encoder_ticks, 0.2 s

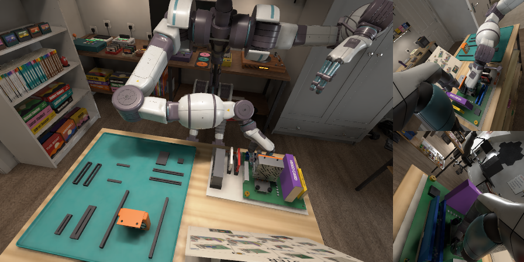R joints 88 15 -94 118 24 -66 38, 515 245 59, 32 -1 -95, 37 92 11, 1, tips 21 42 154, 24 72 155, 9 55 79. L joints 121 119 -71 139 118 -74 -17, 330 429 385, 0 0 -100, -77 64 0, 119, tips 21 12 152, 34 -127 155, 9 -129 155. Torso joints 479. Base. Camera 1056 16 694, -74 -7 -67, -15 99 7
3053,2223,975,3389,2319,1294,2478,1,21,42,154,24,72,155,9,55,79,3421,3398,1240,3628,3395,1209,1855,119,21,12,152,34,-127,155,9,-129,155,479,0,0,2048

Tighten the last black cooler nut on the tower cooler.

3044,2215,977,3388,2301,1265,2498,0,27,64,147,27,54,149,9,56,79,3421,3398,1239,3627,3395,1209,1854,119,22,12,153,34,-128,155,9,-129,155,479,0,0,2048
